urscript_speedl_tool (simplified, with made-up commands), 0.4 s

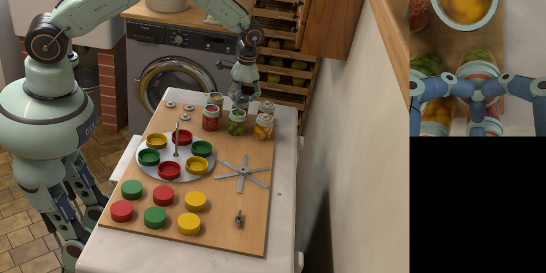R 189 795 1327, 0 100 0, 73 -1 68, 10, tips 0 -12 132, 11 6 132, -12 7 132. Base. Camera 885, 5 59 81, 100 -8 0

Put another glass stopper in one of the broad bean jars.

speedl(in_tool([0.001, 0.000, -0.002, 0.00, 0.00, 0.00]), a=5)
rq_move(216)
set_thumb([0.000, -0.030, 0.010])
set_index([0.038, 0.020, 0.015])
set_middle([-0.036, 0.018, 0.015])
set_base([0.000, 0.000, 0.000])
